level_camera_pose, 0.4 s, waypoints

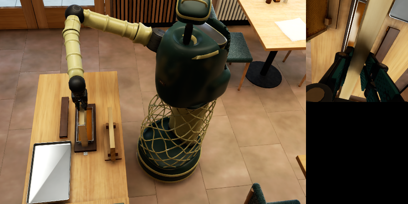R -307 1383 1108, -3 98 20, -99 0 -14, 25. Base. Camera 1622, 6 77 64, 100 -7 0
R423846527497598520401500486025 B500500500

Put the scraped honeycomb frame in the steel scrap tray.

R423830527497598520401500486000
